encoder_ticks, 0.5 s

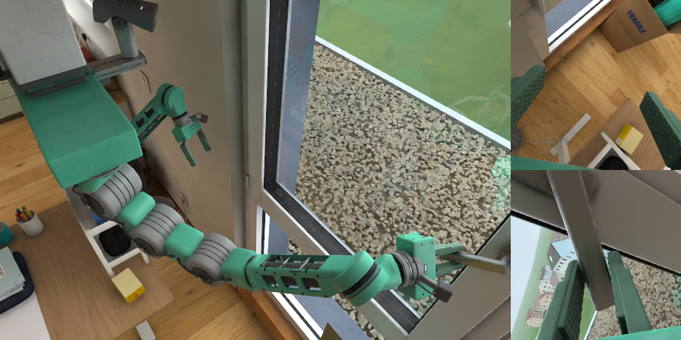R joints 63 52 20 54 72 -74 31, 507 -859 1564, 94 -31 -17, -32 -57 -75, 25. L joints -21 -21 46 106 148 146 -77, 360 -4 1254, 13 -48 -87, -82 -55 18, 104. Torso joints 619. Base. Camera -54 -927 2206, 41 56 -72, 81 -58 1
2764,2640,2281,2667,2868,1206,2402,25,1814,1814,2572,3259,3727,3704,1170,104,619,0,0,2048

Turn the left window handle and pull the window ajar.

2765,2721,2319,2570,2910,1075,2714,1,1814,1816,2571,3259,3728,3703,1171,104,620,0,0,2048
